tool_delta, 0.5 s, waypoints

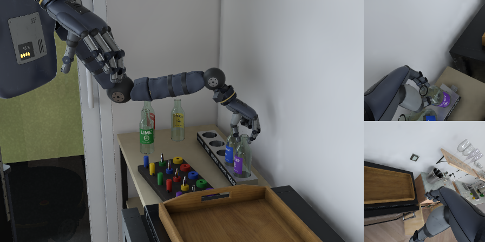R -168 254 913, 0 100 0, 93 0 -36, 96, tips 15 -12 123, 21 106 124, 4 106 125, -13 107 122, -28 104 102. L 203 652 1513, 0 100 0, -99 0 12, 20, tips 15 -29 124, 24 -63 125, 6 -64 125, -10 -42 56, -22 -42 51. Base. Camera 819, 0 36 93, 100 0 0

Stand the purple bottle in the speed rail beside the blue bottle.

R500500500 L500499503500500500487t500501500i500499500m500499500r500501500l501500501 B500500500
